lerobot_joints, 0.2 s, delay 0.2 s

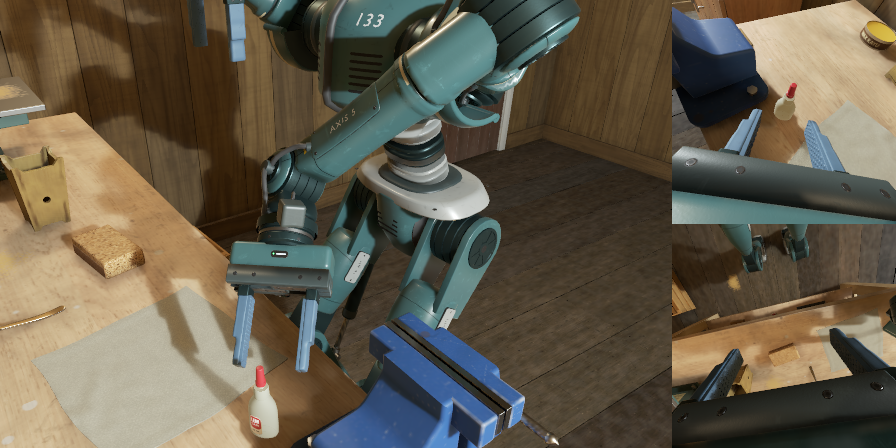R joints 124 14 -85 93 -56 100 -96, 352 5 1190, 0 0 -100, 0 100 0, 110. L joints -56 137 30 119 48 -76 -48, 488 366 943, 51 57 -64, 74 -68 -1, 55. Torso joints 386. Camera 703 779 1354, -51 -71 -48, -81 58 0
{"right_j1.pos": 123.8, "right_j2.pos": 14.0, "right_j3.pos": -84.9, "right_j4.pos": 92.9, "right_j5.pos": -56.0, "right_j6.pos": 100.3, "right_j7.pos": -96.5, "right_grip.pos": 100, "left_j1.pos": -56.4, "left_j2.pos": 136.8, "left_j3.pos": 29.6, "left_j4.pos": 119.4, "left_j5.pos": 48.4, "left_j6.pos": -75.7, "left_j7.pos": -47.6, "left_grip.pos": 50, "t1.pos": 386.0}

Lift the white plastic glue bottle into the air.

{"right_j1.pos": 123.8, "right_j2.pos": 14.0, "right_j3.pos": -84.9, "right_j4.pos": 92.9, "right_j5.pos": -56.0, "right_j6.pos": 100.3, "right_j7.pos": -96.5, "right_grip.pos": 100, "left_j1.pos": -60.4, "left_j2.pos": 136.4, "left_j3.pos": 28.1, "left_j4.pos": 112.3, "left_j5.pos": 45.3, "left_j6.pos": -70.1, "left_j7.pos": -49.0, "left_grip.pos": 50, "t1.pos": 386.0}
